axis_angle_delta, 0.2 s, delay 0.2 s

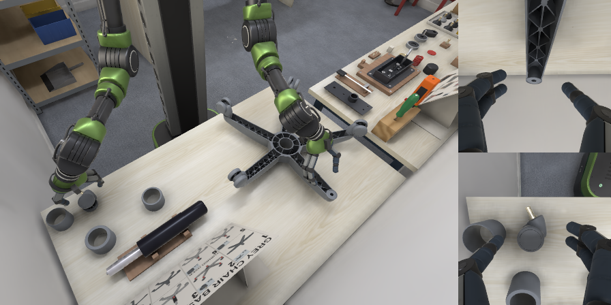R 449 -528 81, -20 -6 -98, -30 95 0, 90, tips 0 -54 146, 12 53 147, -12 53 147. L 744 200 126, 61 1 -79, -2 100 0, 80, tips 0 49 145, 12 -48 146, -12 -48 147. Base. Camera 967 -295 855, -49 28 -83, 44 90 4

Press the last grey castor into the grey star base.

right position: 0.0 -0.8 0.0; rotation: -0.03 0.03 1.00 8.5; gripper: 9.0; index: 0.0 0.0 0.0; middle: 0.0 0.0 0.0
left position: 0.0 0.0 0.0; gripper: 8.0; thumb: 0.0 0.0 0.0; index: 0.0 0.0 0.0; middle: 0.0 0.0 0.0
base: 0.0 0.0 0.0
